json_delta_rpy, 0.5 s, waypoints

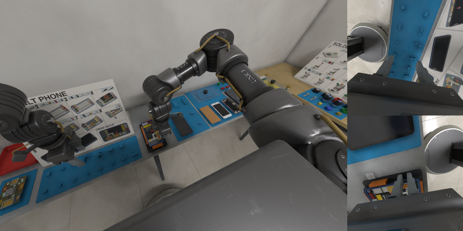R 429 -107 36, 0 0 -100, -100 -3 0, 12. L 429 241 105, 0 0 -100, 100 3 0, 60. Base. Camera 121 -31 564, 59 -26 -77, -40 -92 0

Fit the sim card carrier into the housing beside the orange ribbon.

{"right": {"position": {"x": -0.1, "y": 0.1, "z": 0.0}, "grip": 0.17}, "left": {"position": {"x": -0.1, "y": -0.4, "z": 0.0}, "rotation": {"roll": 0.4, "pitch": 0.0, "yaw": 0.5}}, "base": {"forward": 0.0, "left": 0.0, "turn_left": 0.1}}
